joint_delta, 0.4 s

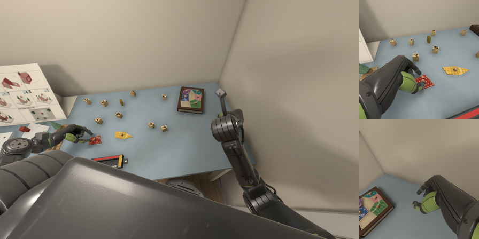R joints 20 6 -43 126 -27 -109 101, 454 -71 163, 52 33 -79, 52 -85 -1, 12, tips 15 28 124, 15 66 126, 6 44 75, -10 40 66, -21 40 59. L joints -46 32 56 97 94 -60 -14, 223 536 43, 24 -50 -83, -90 -44 0, 11, tips 15 -28 125, 15 -66 126, 6 -44 74, -10 -40 66, -21 -39 60. Torso joints 451. Base. Camera 88 23 608, 54 16 -83, 28 -96 0

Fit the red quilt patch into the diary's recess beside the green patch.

R500500500500500500500499t500500500i500500500m500500500r500500500l500500500 L502502498500498502502499t500500500i499500500m500500500r500500500l500501499 B500500500
